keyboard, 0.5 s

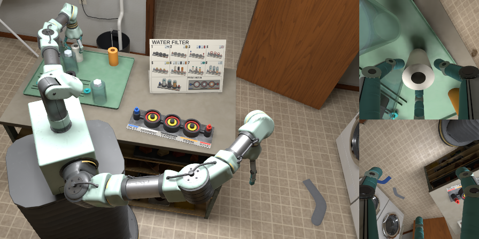R 324 1000 615, 0 100 0, -39 0 92, 142, tips 0 -82 147, 71 41 147, -71 41 147. L -486 1228 1485, -1 100 3, 29 -3 96, 64, tips 0 40 147, 34 -20 147, -35 -20 146. Base. Camera 1321, 7 78 63, 100 -9 0

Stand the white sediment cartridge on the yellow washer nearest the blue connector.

L> x9 thumb 0 -5 0 index -4 2 0 middle 4 2 0
